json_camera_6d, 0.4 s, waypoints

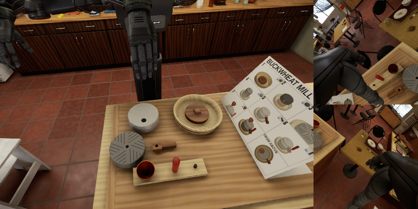R -466 -166 531, 6 68 73, 9 72 -69, 81, tips 13 -10 103, 18 89 104, 3 90 105, -11 90 102, -24 88 86. L -46 -107 399, 2 69 73, -13 -72 68, 81, tips 13 10 103, 18 -89 104, 3 -90 105, -11 -90 102, -24 -88 86. Base. Camera 633, -2 -69 -73
{"right": {"position": [-0.466, -0.166, 0.531], "rotation": [0.994, -0.106, 0.019, 0.090, 0.722, -0.686], "gripper": 0.081, "thumb": [0.013, -0.010, 0.103], "index": [0.018, 0.089, 0.104], "middle": [0.003, 0.090, 0.105], "ring": [-0.011, 0.090, 0.102], "little": [-0.024, 0.088, 0.086]}, "left": {"position": [-0.046, -0.107, 0.399], "rotation": [-0.991, 0.114, -0.075, -0.135, -0.719, 0.681], "gripper": 0.081, "thumb": [0.013, 0.010, 0.103], "index": [0.018, -0.089, 0.104], "middle": [0.003, -0.090, 0.105], "ring": [-0.011, -0.090, 0.102], "little": [-0.024, -0.088, 0.086]}, "base": [0.000, 0.000, 0.000]}

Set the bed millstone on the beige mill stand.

{"right": {"position": [-0.476, -0.113, 0.560], "rotation": [0.867, -0.040, -0.496, -0.307, 0.741, -0.597], "gripper": 0.081, "thumb": [0.013, -0.010, 0.103], "index": [0.018, 0.089, 0.104], "middle": [0.003, 0.090, 0.105], "ring": [-0.011, 0.090, 0.102], "little": [-0.024, 0.088, 0.086]}, "left": {"position": [-0.047, -0.106, 0.399], "rotation": [-0.991, 0.114, -0.076, -0.135, -0.719, 0.682], "gripper": 0.081, "thumb": [0.013, 0.010, 0.103], "index": [0.018, -0.089, 0.104], "middle": [0.003, -0.090, 0.105], "ring": [-0.011, -0.090, 0.102], "little": [-0.024, -0.088, 0.086]}, "base": [0.000, 0.001, 0.000]}
